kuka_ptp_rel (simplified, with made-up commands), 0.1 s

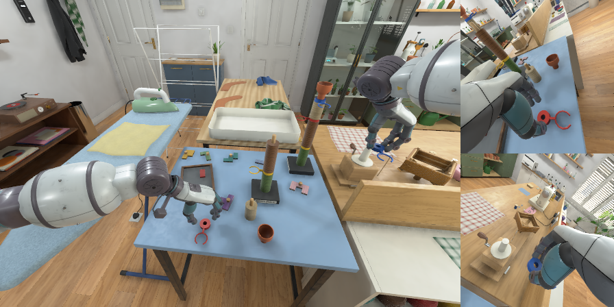R joints 139 34 -120 81 -102 93 -62, 871 -305 1029, -1 0 -100, 26 -97 0, 30, tips 22 32 153, 33 83 155, 8 81 155. L joints 57 70 -47 128 66 -52 1, 548 228 820, -1 0 -100, -64 77 0, 50, tips 21 -23 153, 33 -93 154, 9 -93 154. Torso joints 423. Head 18 38. Camera 223 27 1389, 75 24 -61, 31 -95 0

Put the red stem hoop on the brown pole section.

R: GRIP(14.4)
L: GRIP(50.2)
